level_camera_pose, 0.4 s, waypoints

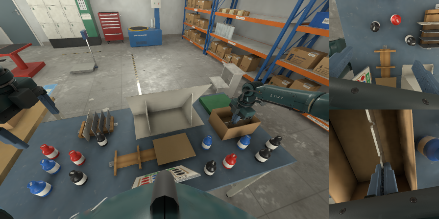R 376 497 441, 1 100 0, 25 0 -97, 3. L -348 263 218, 0 100 1, 0 -1 100, 110. Base. Head 0 43. Camera 586, 0 68 73, 100 0 0
R594624360501600500525500403003 L413566304500600501500499600110 B500500500 E500500

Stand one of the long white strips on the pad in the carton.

R594627360501600500524500403005
